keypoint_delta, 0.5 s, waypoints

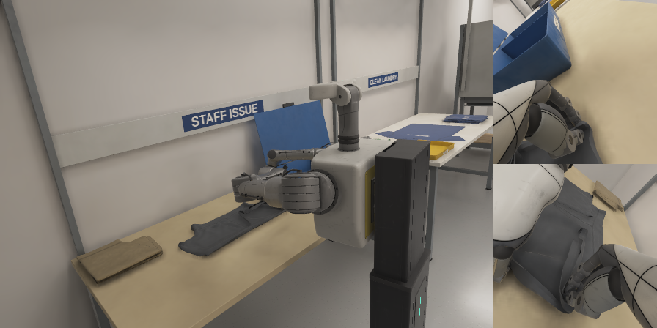R 42 714 1662, 6 100 4, -83 7 -55, 0, tips 18 48 132, 25 60 135, 7 59 135, -11 54 131. L 125 733 1547, -5 100 -5, -69 -7 -72, 1, tips 18 -46 131, 24 -61 134, 6 -64 135, -11 -60 132. Base. Camera 1549, -3 29 96, 99 11 0

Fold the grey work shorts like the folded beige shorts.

R495465495500500500500500500t502520490i498486494m500495497r500501500 L495465495503500503497500497t501481491i498513495m500508497r500502500 B500500500
